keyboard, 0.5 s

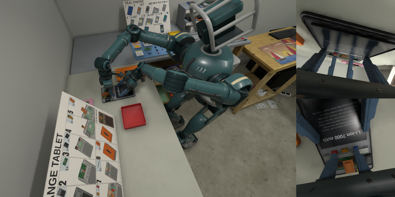R -238 639 558, 0 100 0, 26 0 -97, 39. L -183 642 573, -73 65 -20, 27 0 -96, 86. Base. Camera 1516, -1 79 61, 100 1 0

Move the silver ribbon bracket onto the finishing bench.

R> a3 r15 w16 x39
